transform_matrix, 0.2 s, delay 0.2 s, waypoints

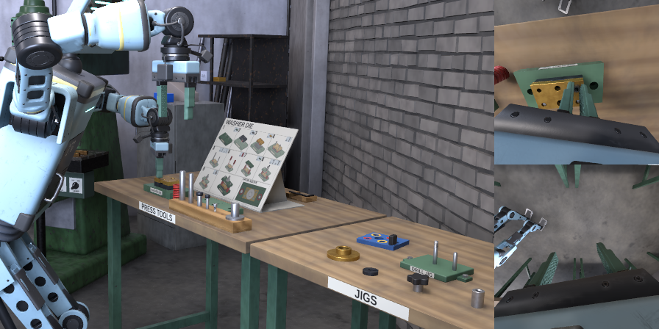R 429 -455 369, 0 -1 -100, 73 -68 1, 74. L 345 383 69, 0 0 -100, -24 97 0, 12. Base. Camera 477 -2015 514, 8 98 -17, 100 -7 2
right matrix: 0.683 0.730 0.001 0.429 0.730 -0.683 -0.008 -0.455 -0.005 0.006 -1.000 0.369; gripper: 0.074
left matrix: -0.972 -0.236 -0.004 0.345 -0.236 0.972 0.003 0.383 0.003 0.004 -1.000 0.069; gripper: 0.012
base: 0.000 0.000 0.000

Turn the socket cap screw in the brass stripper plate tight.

right matrix: 0.684 0.730 0.003 0.429 0.730 -0.684 -0.007 -0.455 -0.003 0.007 -1.000 0.368
left matrix: -0.793 0.609 -0.002 0.346 0.609 0.793 0.000 0.383 0.001 -0.002 -1.000 0.069; gripper: 0.000
base: 0.000 0.000 -0.001
